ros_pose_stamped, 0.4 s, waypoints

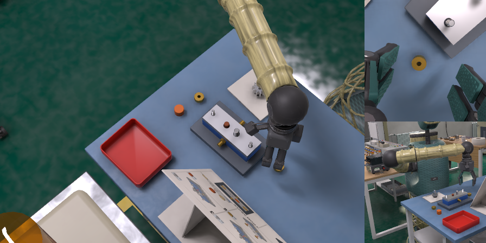R 623 128 105, 0 1 -100, -61 -79 0, 75. Camera 999 560 1360, -13 -43 -89, -93 38 -4
pose: {position: {x: 0.6230, y: 0.1281, z: 0.1046}, orientation: {x: -0.947, y: 0.322, z: 0.001, w: 0.003}}
gripper: {position: 0.0746}

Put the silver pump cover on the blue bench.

pose: {position: {x: 0.6623, y: 0.0660, z: 0.1225}, orientation: {x: -0.890, y: 0.456, z: 0.001, w: 0.000}}
